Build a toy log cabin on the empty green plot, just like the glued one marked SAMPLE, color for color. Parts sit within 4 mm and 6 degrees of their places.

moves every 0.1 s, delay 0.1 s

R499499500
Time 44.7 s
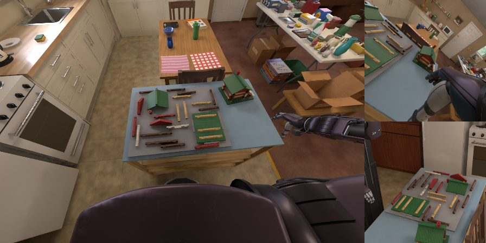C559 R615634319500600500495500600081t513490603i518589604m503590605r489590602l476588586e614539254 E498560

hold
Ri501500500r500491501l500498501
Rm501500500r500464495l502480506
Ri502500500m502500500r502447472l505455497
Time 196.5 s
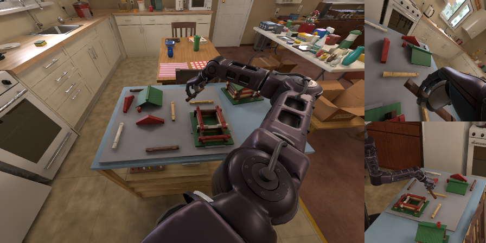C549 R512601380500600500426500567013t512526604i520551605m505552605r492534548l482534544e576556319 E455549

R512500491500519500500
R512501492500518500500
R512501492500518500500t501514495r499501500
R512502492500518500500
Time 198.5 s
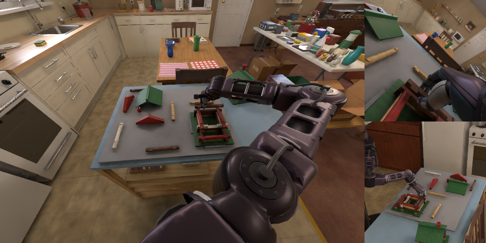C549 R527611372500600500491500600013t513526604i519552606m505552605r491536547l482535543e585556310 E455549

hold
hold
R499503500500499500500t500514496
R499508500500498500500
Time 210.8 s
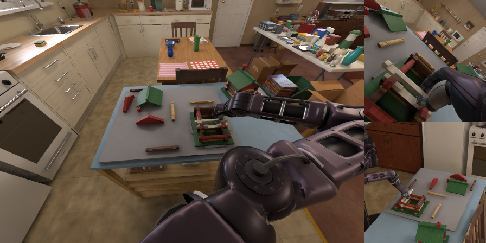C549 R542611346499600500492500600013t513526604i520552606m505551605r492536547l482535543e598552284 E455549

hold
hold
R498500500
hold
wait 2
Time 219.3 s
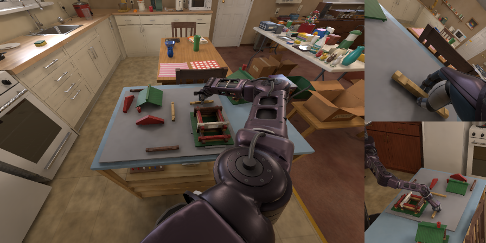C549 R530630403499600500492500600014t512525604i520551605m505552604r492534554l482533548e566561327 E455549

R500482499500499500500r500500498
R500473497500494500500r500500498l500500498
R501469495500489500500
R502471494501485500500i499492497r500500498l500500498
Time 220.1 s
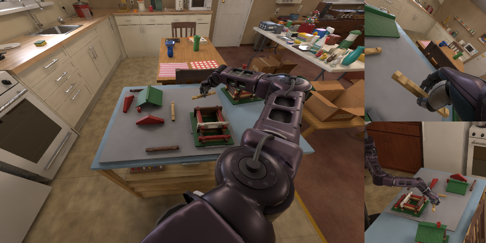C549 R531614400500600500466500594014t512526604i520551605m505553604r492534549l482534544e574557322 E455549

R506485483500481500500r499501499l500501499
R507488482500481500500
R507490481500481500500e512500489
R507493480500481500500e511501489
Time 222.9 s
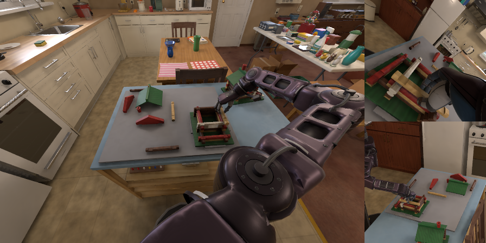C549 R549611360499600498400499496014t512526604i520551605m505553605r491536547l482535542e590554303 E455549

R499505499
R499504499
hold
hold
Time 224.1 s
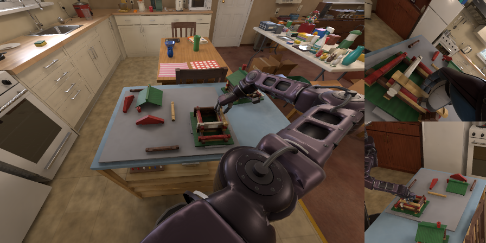C549 R549613360498600500400498498014t512526604i520551605m505552605r492536547l482535542e590554302 E455549

R499504500500501501500
hold
R499501499500500500500
hold
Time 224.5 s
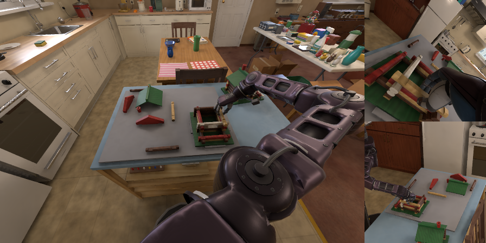C549 R549614360497600500400497498013t512526604i520551605m505552605r492536547l482535542e590555302 E455549

hold
Rt502507498i499496499m500497499
Rt499500500i500499500m500499500
Rt500498500i500502500m500502500
Rt500496500i500504500m500505500
Rt501495500i500507500m500506500r500500501l500499501
Rt501497500r500500503l500498504
Ri500503500m500502500r500499503l500499503
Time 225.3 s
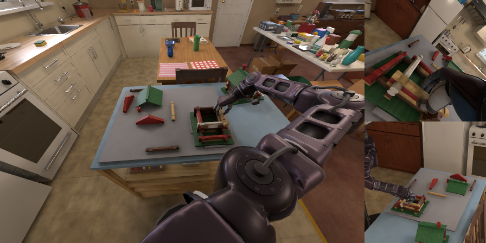C549 R549614360498600500400498498022t512521604i520556605m505557605r492536547l482535543e590555302 E455549

Rr500498505l501498503
R499495500r500498504l501499504
R499487500r500500503
R492481502r500500502
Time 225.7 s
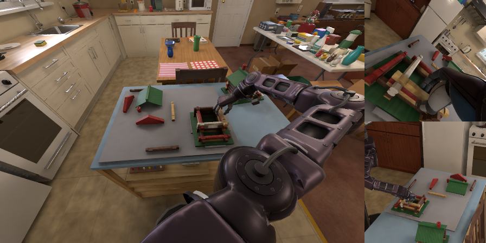C549 R549614360498600500400498498026t512520604i520559605m505559605r492534553l482532547e590555302 E455549

R478479506
R464483512l500500501
R454489516500499499500r500499501
R449495518
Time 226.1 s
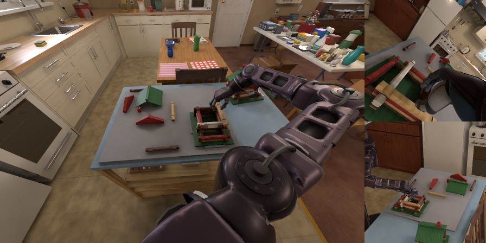C549 R541606363498600500400498498026t512520604i520559605m505559605r492534554l482532549e588554305 E455549

R447498518500498500500
R446499518
R447500518500499499500
R447502518501499499500
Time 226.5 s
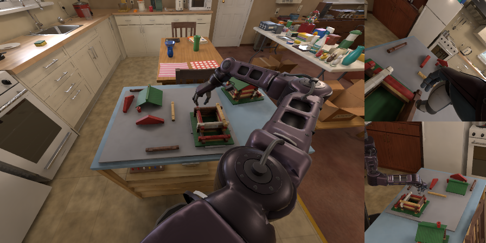C549 R520605370498600499400498496026t512520604i520559605m505559605r492533555l482532550e578555318 E455549

R448505518501498499500
R449510517
R451516516501499500500
R458524513501499500500
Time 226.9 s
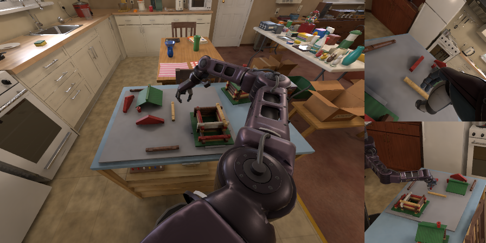C549 R499607378500600499400500494026t512520604i520559605m505559605r492533555l482532550e562558330 E455549

R469530510e467511513
R482529506e477509508
R492523502
R498514500
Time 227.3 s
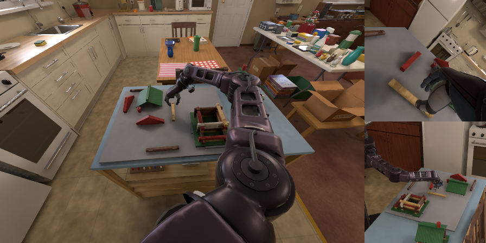C549 R486619382500600499400500493026t512520604i520559605m505559605r492533555l482532550e548563335 E455549

R500506499
hold
hold
hold
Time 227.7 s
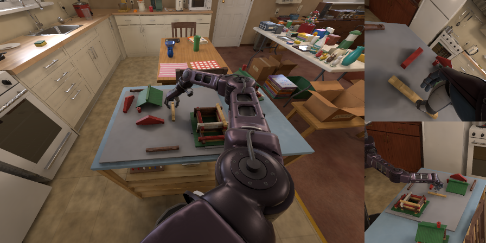C549 R485623383500600500400500493026t512520604i520559605m505559605r492533555l482532550e547564336 E455549

hold
hold
R501498498
hold
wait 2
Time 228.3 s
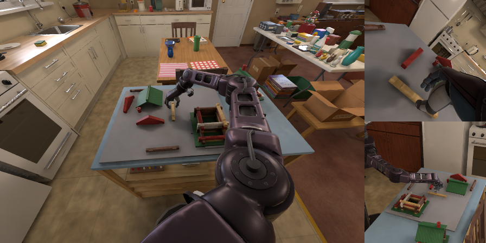C549 R485622383500600500400500493026t512520604i520559605m505559605r492533555l482532550e547564336 E455549

R499503498500499500500
R499508498
R499513498500499500500
R499515498500499500500
R499514498
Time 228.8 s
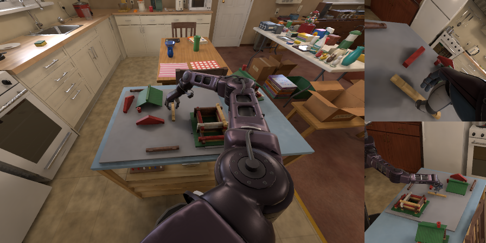C549 R485626382500600500400500492026t512520604i520559605m505559605r492533555l482532550e546565336 E455549

R500510499
R500506499
hold
hold
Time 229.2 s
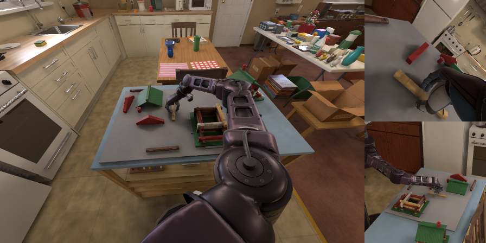C549 R485630382500600500400500491026t512520604i520559605m505559605r492533555l482532550e545568336 E455549

Rt500506500i500495500m500495500
Rt500510500
Rt500504500i500494500m500495500
Rt500504500i500494500m500495500
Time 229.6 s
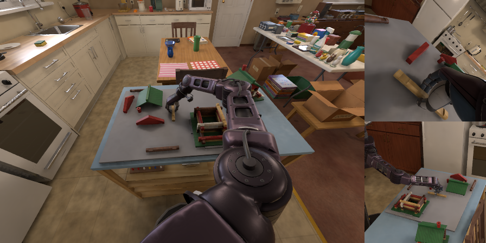C549 R485630382500600500400500491016t512526605i520555606m505555605r492533555l482532550e545568336 E455549

Rt501502499i500498499m500498499
Rt501509497i499497498m500498498r500500499l500501499
Rt502514496i499496498m500496498r500500497l501500498
Rt501514495i499494498m500495498l501500498
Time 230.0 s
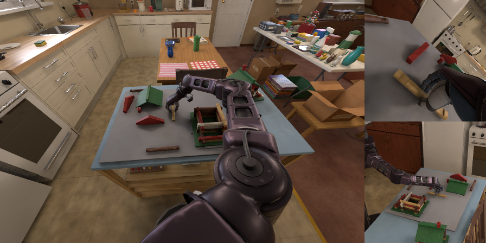C549 R485630382500600500400500491015t512526604i520553605m505554605r492533555l482533549e545568336 E455549

R500498498t501513496r500500497l501500498
R500491498i499493498m499494498l500500498
R500482499r500500498l500500498
R503470497r500500498l500500498
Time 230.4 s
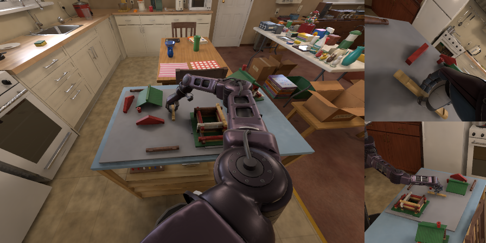C549 R485628382500600500400500491013t512528604i520553605m505554605r492533551l483533547e546567336 E455549

R508461493
R518459486r500500498l500501498
R529464479
R538475473
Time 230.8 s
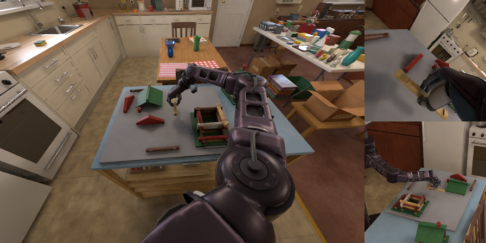C549 R490614378500600500400500491013t512527604i520553605m505553605r492533549l482533544e553562334 E455549

R543487470r500501499l500501499
R545495469
R544499469e540493469
R541500471e535495470
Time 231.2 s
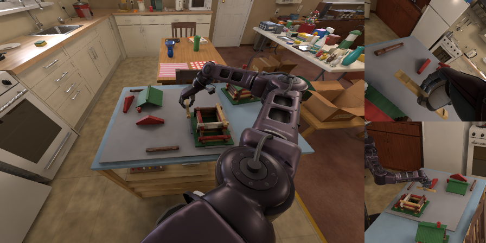C549 R508609367500600501400500491013t512527604i520553605m505553605r492534548l482534543e571557324 E455549

R535501475r499501499l500501499
R525502482
R515503488
R506502494
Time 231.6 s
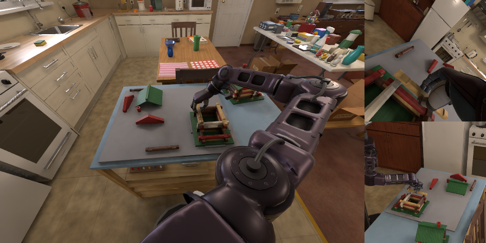C549 R521608358500600500400500491013t512527604i520553605m505553605r491535547l482535543e583553312 E455549

R501501498e502503499
Re501504501
hold
hold
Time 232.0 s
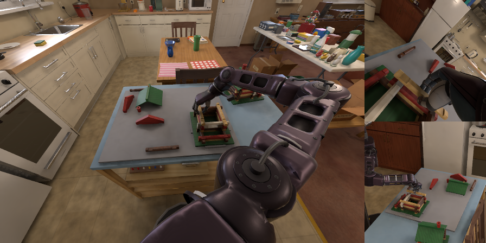C549 R522609357500600500400500491013t512527604i520553605m505553605r491535547l482535542e584554311 E455549

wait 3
R499500500
hold
hold
R499499500
hold
hold
R499504499500500498500
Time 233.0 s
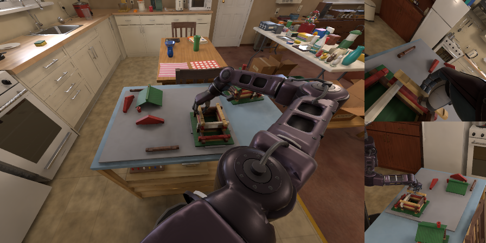C549 R522609358500600500400500491013t512527604i520553605m505553605r491535547l482535542e584554311 E455549

R499507499501500497500
R499508499
R499506499
R499505499
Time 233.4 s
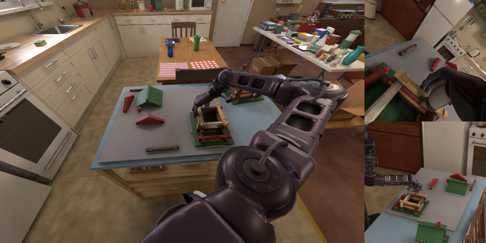C549 R522612358503600501400503491013t512527604i520553605m505553605r491535547l482535542e584554312 E455549

R499504500t500512496r500501500
hold
hold
R499500499
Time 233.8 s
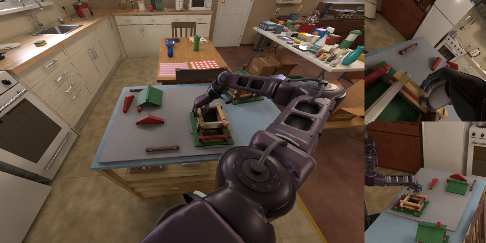C549 R522613358503600501400503491013t512528604i520553605m505553605r491536547l482535542e583554312 E455549

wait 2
Rt501509497i499495498m500495498
Rt500503499i500498499m500498499
Rt500499500i500501500m500501500
Rt500497500i500504500m500504500
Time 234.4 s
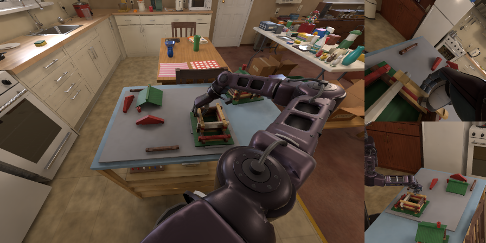C549 R522613358503600501400503491014t512527604i520553605m505553605r491536547l482535542e583554312 E455549

Rt500496500i500505500m500505500
hold
Rt501497500i500501500r500500502l500499503
Rt501498500r500499503
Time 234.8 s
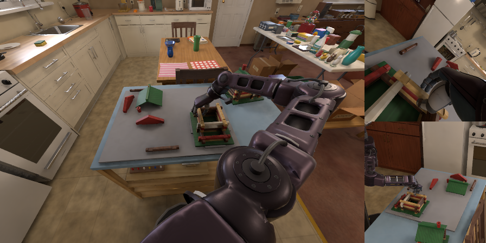C549 R522613358503600501400503491023t511523604i520558605m505558605r491536547l482535542e583554312 E455549

R500498499t501498500r500498506l501498505
R500493499i500501500l500499502
R499488500r500500503l501498503
R499484500r500500502
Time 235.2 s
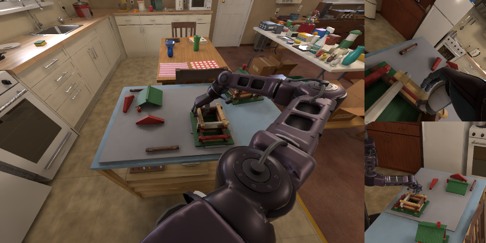C549 R522612358503600501400503491025t512521604i520558605m505559605r491534553l482533547e584554312 E455549

R499483499i500501500r500500502l501500503
R499486499t500504499i500499500m500498499r500500501l500501501
R499490499t500501500m500499500r500500501l500501501
R499495499t500503500i500499500m500498500
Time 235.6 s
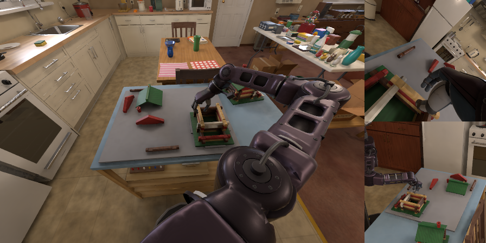C549 R522606358503600501400503491025t513521604i520559605m505558605r491534555l482533550e584554311 E455549

Rt501507499i500497500m500496500r500500498l500500498
Rt500498500i500501500m500501500r500500501l500499500
Rt500497501i500500501m500502501r500500501l500500501
Rr500500501
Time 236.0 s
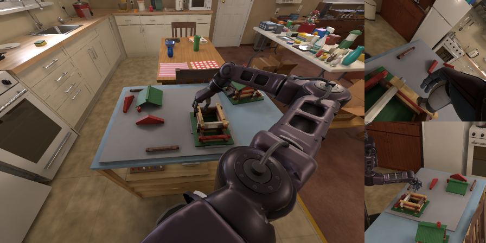C549 R522605358503600501400503491018t513526603i520557605m505556605r492534554l482533549e584554311 E455549

B503501503
Rt500499500 B512505512
B524511525
B536518538
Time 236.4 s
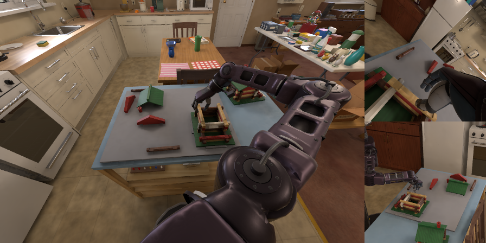C549 R521605358502600501400502491024t513521605i520558606m505558606r492534556l482533550e583554312 E455549

B546523548
B552526554
B555527556
B554527556
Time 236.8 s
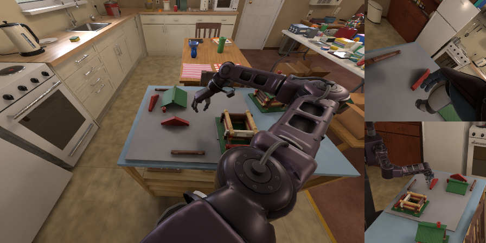C549 R521605358503600501400503491025t513521604i520557606m505558606r492534556l482533550e584554311 E455549

B550525552
R500499499 B543521545
B534516536
B523511524
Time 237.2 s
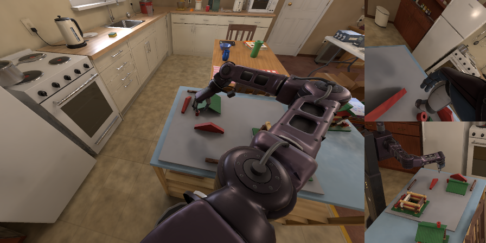C549 R522605357503600500400503491025t513521604i520557606m505558606r492534556l482533550e585554310 E455549

hold
hold
hold
hold
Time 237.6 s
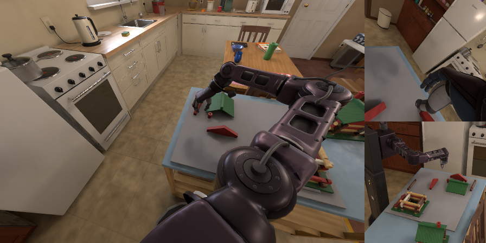C549 R523605358503600501400503491025t513521604i520557606m505558606r492534556l482533550e585554310 E455549

hold
hold
hold
hold
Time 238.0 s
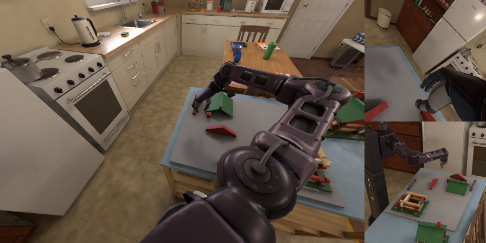C549 R522605358503600501400503491025t513521604i520557606m505558606r492534556l482533550e584554311 E455549

E498499
E482496
E452491
E419486
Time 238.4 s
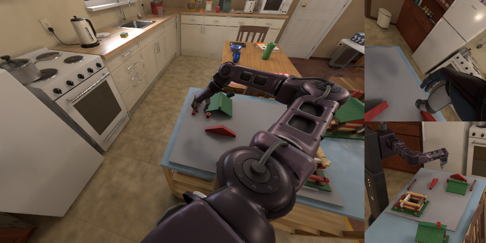C549 R520605358503600501401503489025t513521604i520557606m505558606r492534556l482533550e583554312 E454549

E396481
E392480
E407483
E439489
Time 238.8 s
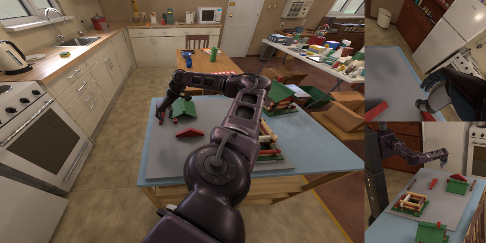C545 R471606356502600502412503453025t513521604i520557606m505558606r492534556l482533550e547555337 E433545

hold
hold
hold
hold
